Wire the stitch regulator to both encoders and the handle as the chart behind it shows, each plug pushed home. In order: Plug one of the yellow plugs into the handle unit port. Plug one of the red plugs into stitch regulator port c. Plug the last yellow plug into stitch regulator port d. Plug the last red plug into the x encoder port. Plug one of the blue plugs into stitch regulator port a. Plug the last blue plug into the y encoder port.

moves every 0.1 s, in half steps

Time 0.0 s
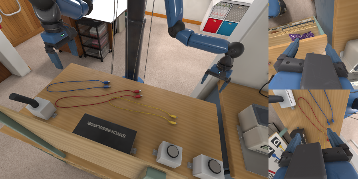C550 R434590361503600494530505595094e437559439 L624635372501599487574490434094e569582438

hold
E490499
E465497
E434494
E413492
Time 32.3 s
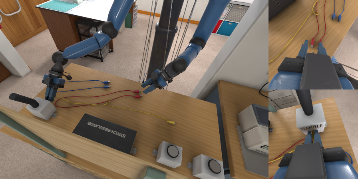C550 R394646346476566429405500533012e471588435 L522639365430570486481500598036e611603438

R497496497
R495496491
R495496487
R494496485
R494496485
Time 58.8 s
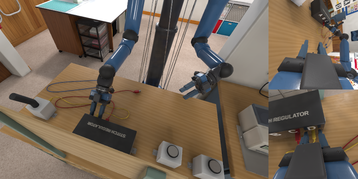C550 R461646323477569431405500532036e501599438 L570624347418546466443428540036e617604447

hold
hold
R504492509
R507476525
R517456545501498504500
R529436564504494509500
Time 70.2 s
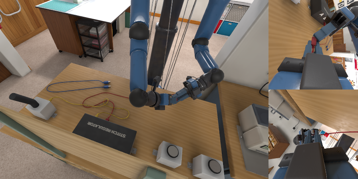C550 R558628339581550531442570542013e511572397 L560630343418546467444428540015e616603442

hold
hold
hold
R500500500
R485490495
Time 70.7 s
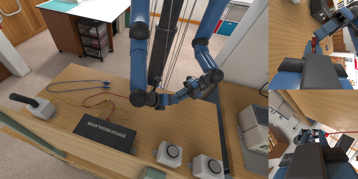C550 R558628339581550531442569542036e511572397 L560630343417546468444428540015e616603442

R458474484498500501500
R440470484489498498500
R441480497469496492500
R446490510456496491500 L499500498499500498500
R450496519447494490500 L509504486495496491500
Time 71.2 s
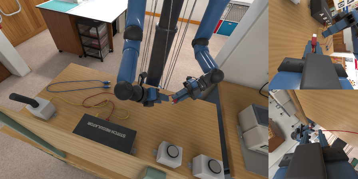C550 R543622338583552519444580521036e504578403 L560630342418547467443429541015e616603442

R454502526440492489500 L523510470488492485500
R456506525437492492500 L533516453483488479500
R456506525434492495500 L542522441480484471500
R454504524434492500500 L546524435481484467500
R452504525436494501500 L546522435480484465500
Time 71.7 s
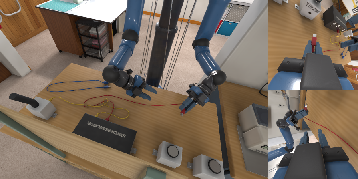C550 R530623345585553493448579466036e501593424 L570636328436558450423452543015e616603438

R454504524436494505500 L546522435482484464500
R454504524435492510500 L546522435482484464500
R452504525436492512500 L548522436484484463500
R452504525437494514500 L548522436486484463500
R454504524438496517500 L546524435487486466500
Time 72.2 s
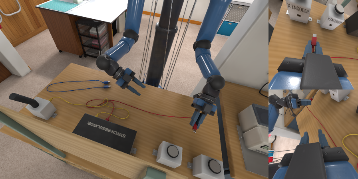C550 R517625352580549466445539426036e501600443 L583642310466566433407488535015e615602430

R452504525440496521500 L540526436489490472500
R452504525439496525500 L531528441493494481500
R451502523440496527500 L521526449496496491500
R451502523442498529500 L516526453
R450502526444498532500 L513526456
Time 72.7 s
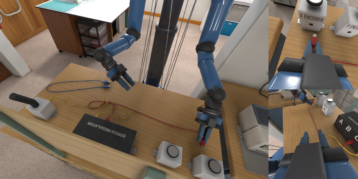C550 R503625358570542442446479419036e506603457 L590650295476566429405500532015e613598417

R451502528445500536500 L512522463
R450502526446500538500 L509516473
R450504526447502542500 L505510485
R450502526450504543500
R451500528453504544500
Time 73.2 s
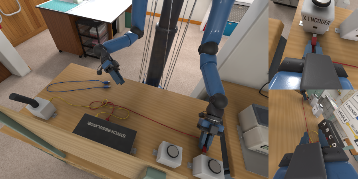C550 R489626365555532423464426444036e512604467 L591653290476566429405500532015e613595409

R451500528453504546500
R457502523462506540500
R468502517474506532500
R481500507486504518500
R494500502
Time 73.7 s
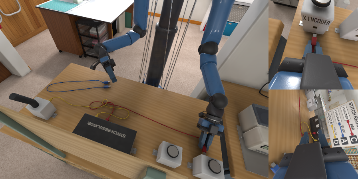C550 R480626370543525413487407467036e517603471 L591653290476566429405500532015e613595409

hold
hold
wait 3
L500492496502500499500
L500484489
L501484487
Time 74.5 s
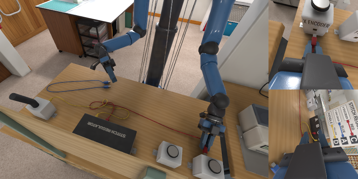C550 R481626370543525413486407467036e517603471 L591651289476567430405500532015e613595408

L501488487
L498494490
L496498491
L496498489
L495498487
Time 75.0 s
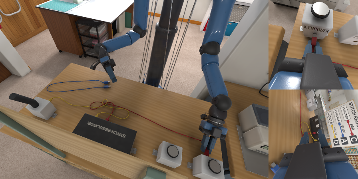C550 R481626370543525413486407467036e517603471 L591650285476567430405500532015e613593405

L494500485
L496498484
hold
L498498494
hold
hold
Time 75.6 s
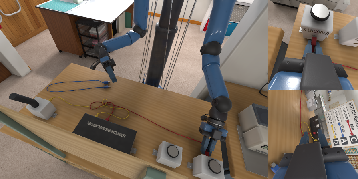C550 R481626370543525413486407467036e517603471 L590650284476567430405500532015e612592402

L498498488
L495498482
L495496481
L494496479
L494496479
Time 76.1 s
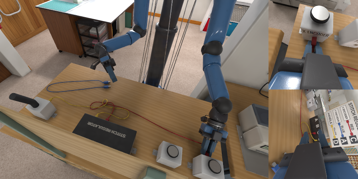C550 R481626370543524413486407467036e517603471 L590650282476568430405500532015e612590400

L496496484
L496496484
hold
hold
hold
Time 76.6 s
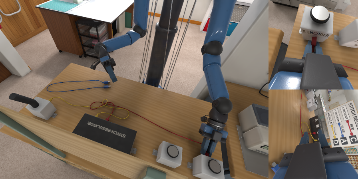C550 R481626370543524413486407467036e517603471 L590650282476568430405500532015e612590400

L498496490
L499498496
L500498500
L501498502
hold
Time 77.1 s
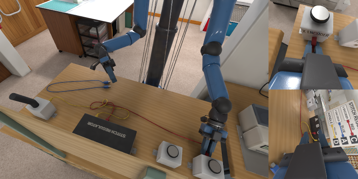C550 R480626370543525413486407467036e517603471 L589650282476567430405500532015e612591401

hold
hold
L501498502500500500521
hold
hold
hold
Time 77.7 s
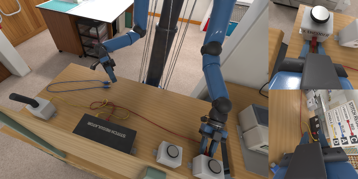C550 R480626370543525413486407467036e517603471 L590650283477567430405500532036e612591401

hold
hold
R498498501 L501496502
R487494505 L504484516
R476490509 L508468533
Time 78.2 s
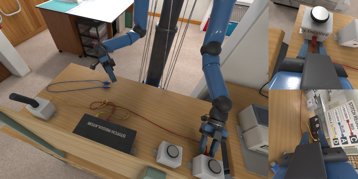C550 R479626370543525413486407467036e517603470 L590648284477567430405500532036e612592403

R465484514500498500500 L508450555501498504500
R455478517 L499438571505496509500
R451478519 L466454579513488523500
R453480516 L428478579520480535500
R461484511499500498500 L408498572525476542500
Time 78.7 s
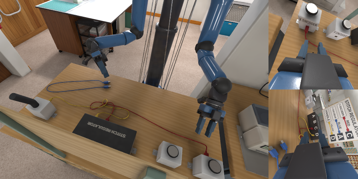C550 R468621375544525414487407467036e511604466 L584637303472569434404482522036e613600421

R471488507 L402506568527476543500
L402508568529476542500
R496498501 L404504569528474541500
L404504569530474540500
R501498502 L404506569532474539500
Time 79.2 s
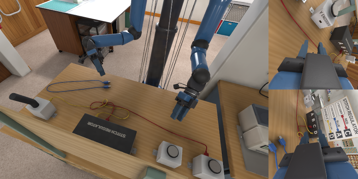C550 R464619376544524414486407467036e508604464 L557638321459572444417445490036e610601429

L404506569534474538500
L404504567535476536500
L404504567535476536500
L404506569537474535500
L405506571538474532500
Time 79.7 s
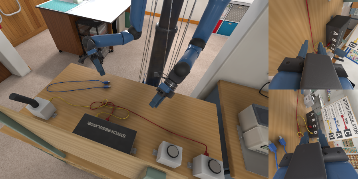C550 R464619376544524414486407467036e508604465 L531640340447573456446431451036e607602432

L404502569539474530500
L406502568541474529500
L406504568541474529500
L406504568542474527500
L406504568543476524500
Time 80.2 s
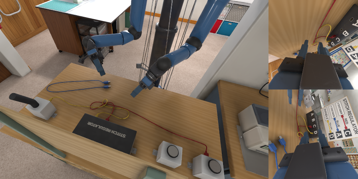C550 R464619376544524414486407467036e508604465 L505641359437571469480447417036e600601432

L404502569545476523500
L406502568545476523500
L406502568546476521500
L410502567546476519500
L425500555538480515500
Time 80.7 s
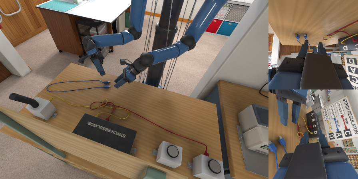C550 R464619376544524414486407467036e508604465 L479642378428568484509486401036e589597429

L445500540528486511500
L472500522515492507500
L492498507505498502500
hold
hold
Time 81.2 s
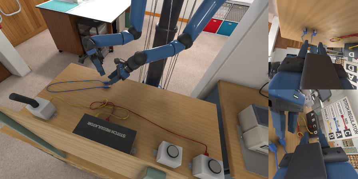C550 R464619376544524414486407467036e508604465 L471642383426566488516500401036e584596429

hold
hold
hold
hold
L490524497
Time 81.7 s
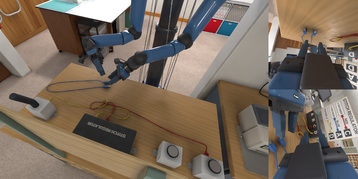C550 R464619376544524414486407467036e508604465 L471643383426566488516500401036e584596429

L483546494500502500500
L481548495
L486538497
L489528500
L494518500
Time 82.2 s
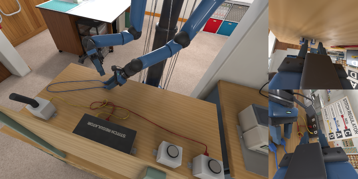C550 R464619376544524414486407467036e508604465 L467654382426566488515500401036e578592426

L498508501
L500502500
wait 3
L500500500500500500464
hold
hold
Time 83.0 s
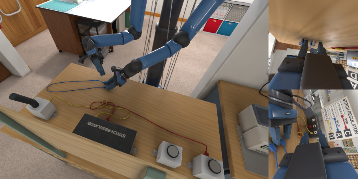C550 R464619376544524414486407467036e508604465 L467654382426566488515500401036e577591425

hold
hold
hold
hold
hold
R502500499 L501494502
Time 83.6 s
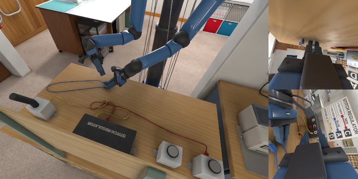C550 R464619376544524414486407467036e508604465 L467654382426566488515500401013e577591425

R513504495 L500472500
R525510493 L505450496504504500500
R537514490 L525442475512516498500
R546518485 L545442455520530497500
R549520483 L554446445526538496500
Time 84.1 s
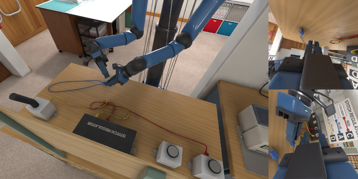C550 R471622373544524414486407467036e513604467 L472642377426568502504508400013e580591421

R547520484 L559450441529542497500
R538516488503500501500 L563452440529542497500
R527512492 L561452442529542497500
R514506497500500500500 L552458452525534497500
R504502499 L540466463518526497500
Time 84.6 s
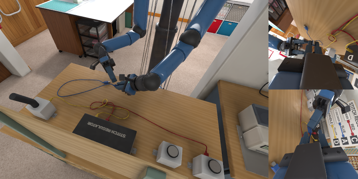C550 R480626370544525414486407466036e517603471 L487630362436563544470532410013e574575396

L523480481510514498500
hold
hold
hold
hold
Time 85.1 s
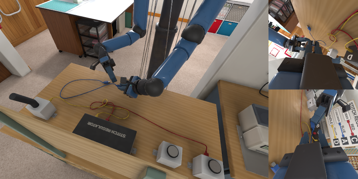C550 R480626370544525414486407466036e517603470 L490628360440561551464536414013e572568390

hold
hold
hold
R512504480
R522510462
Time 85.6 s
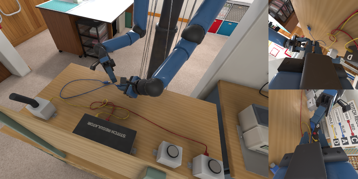C550 R481627368544525414486407466036e516603470 L490628360440561551464537414013e572568390

R523512459
R519510465
R513508473
R508504482
R505500492
